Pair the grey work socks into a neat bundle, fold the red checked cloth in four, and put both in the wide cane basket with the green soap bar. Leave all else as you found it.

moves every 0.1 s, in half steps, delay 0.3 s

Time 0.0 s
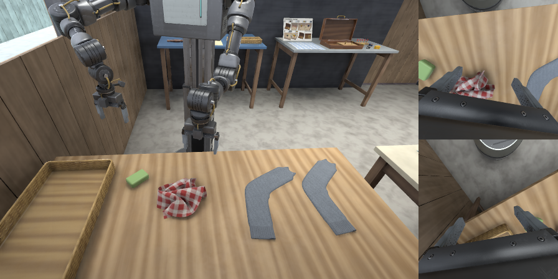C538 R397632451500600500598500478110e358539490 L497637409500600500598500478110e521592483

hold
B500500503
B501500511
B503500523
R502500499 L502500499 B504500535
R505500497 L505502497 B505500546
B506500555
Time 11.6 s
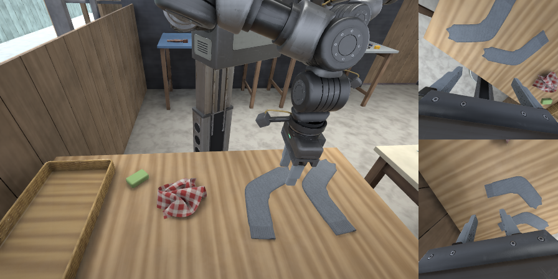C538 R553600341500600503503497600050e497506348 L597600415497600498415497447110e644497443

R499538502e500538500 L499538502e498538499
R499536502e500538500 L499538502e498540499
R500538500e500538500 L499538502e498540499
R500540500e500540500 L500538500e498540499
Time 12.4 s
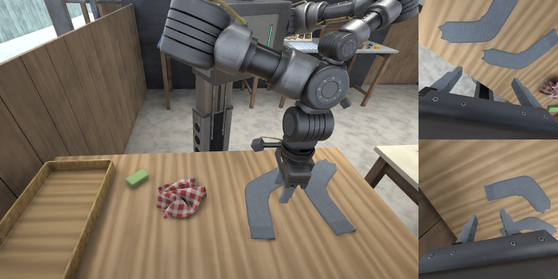C538 R553615341500600503503497600050e497522348 L597615415497600498415497447110e644513442

R500538500e500538500 L500538500e498540499
R500538500e500538500 L499538502e498540499
R500538500e500538500 L499538502e498540499
R500538500e500540500 L500538500e498540499
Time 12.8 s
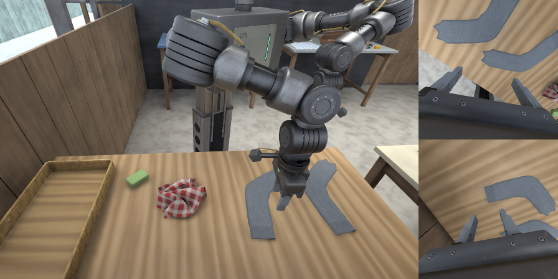C538 R553622341500600503503497600050e497530348 L597623415497600498415497447110e644521442

R499540502e500540500 L502540501e498540499
R499540502e500540500 L502540501e498540499
R500536500e500538500 L500536500e498538499
R500538500e500538500 L500538500e498540499
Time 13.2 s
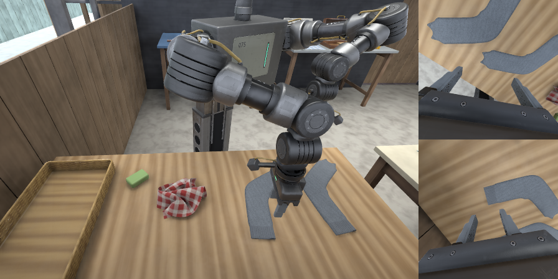C538 R553631341500600503503497600050e497538348 L597632416498600498415497447110e644529442

R500538500e500538500 L500538500e498540499
R500538500e500538500 L499538502e498538499
R500528500e499532502 L500530500e498532501
R500518500e498524501 L500518500e499522504
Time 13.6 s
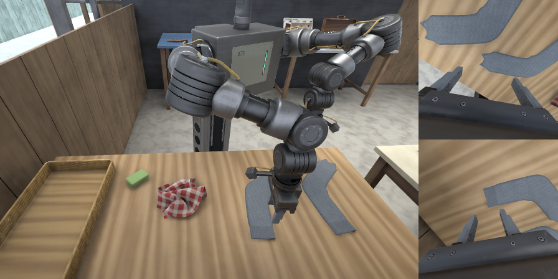C538 R553639341500600503503497600050e497546348 L597639415497600498415497447110e644537442

Le499510504
L499500502
hold
hold
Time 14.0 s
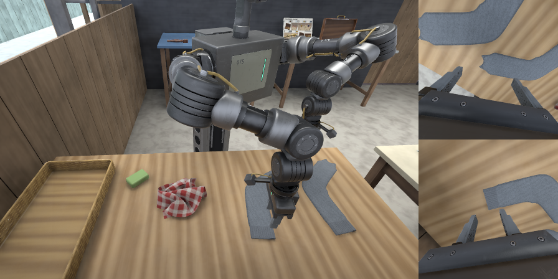C538 R553642340500600503503497600050e497551349 L597642415497600498415497447110e644541443

hold
R501528502500500500495 L501518502501498498479
R501554502500500500490 L500534506501498498460
R501582504 L502546509500498500460
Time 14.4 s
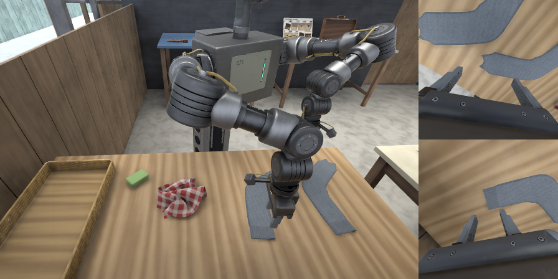C538 R553642341500600503503497600050e497551349 L597642416497600498415497447110e644541443

R502590501 L502548507500498500460
R499584502e517552498 L502556509500498500460
R499564502e511534499 L499564510500498500466
R499534502e504516499 L500564508500498500500
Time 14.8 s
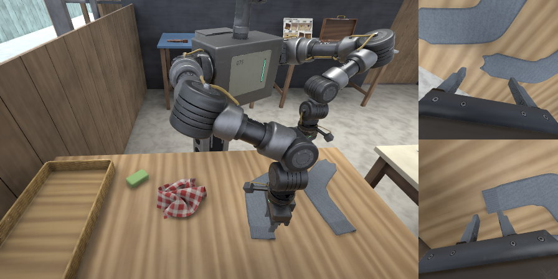C538 R553656341500600503503497600040e499560348 L597650417498600498416497445080e645547441

Re502512501 L501558504
L500536500
R500500500
hold
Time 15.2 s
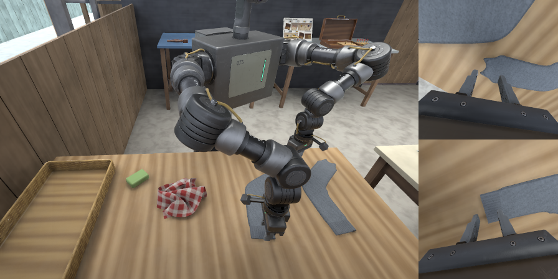C538 R553664341500600503503497600040e501565347 L597662418498600499417498444046e644558439

L500500500
hold
R500510500 L502512501
R498532499500502500500 L502532499
R496546499 L501546498
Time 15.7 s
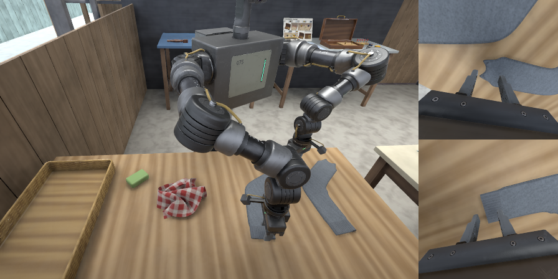C538 R553664341500600503503497600040e500565347 L597664418498600499417498444046e644559438

R498548499 L501546498
R498534499 L501534498
hold
R499514504500500500487 L496512499500500500484
